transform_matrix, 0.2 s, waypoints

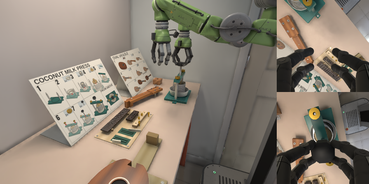R 466 -79 221, 0 0 -100, -96 27 0, 28, tips 19 -21 146, 18 23 146, -18 22 146, -18 -22 146. L 535 133 270, 0 0 -100, -68 74 0, 36, tips 19 26 147, 18 -26 147, -18 -26 146, -18 26 146. Base. Camera 319 880 440, 38 -84 -40, -91 -41 -1
right matrix: -0.273 -0.962 -0.001 0.466 -0.962 0.273 0.002 -0.079 -0.002 0.001 -1.000 0.221; gripper: 0.028; thumb: 0.019 -0.021 0.146; index: 0.018 0.023 0.146; middle: -0.018 0.022 0.146; ring: -0.018 -0.022 0.146
left matrix: -0.737 -0.676 -0.003 0.535 -0.676 0.737 0.002 0.133 0.001 0.003 -1.000 0.270; gripper: 0.036; thumb: 0.019 0.026 0.147; index: 0.018 -0.026 0.147; middle: -0.018 -0.026 0.146; ring: -0.018 0.026 0.146
base: 0.000 0.000 0.000

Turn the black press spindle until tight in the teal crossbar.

right matrix: -0.693 -0.721 -0.001 0.466 -0.721 0.693 0.002 -0.079 -0.001 0.002 -1.000 0.221; gripper: 0.013; thumb: 0.019 -0.002 0.138; index: 0.018 -0.004 0.135; middle: -0.018 -0.006 0.134; ring: -0.018 0.005 0.134
left matrix: -0.737 -0.676 -0.003 0.535 -0.676 0.737 0.002 0.133 0.001 0.004 -1.000 0.270; middle: -0.018 -0.027 0.146; ring: -0.018 0.027 0.146
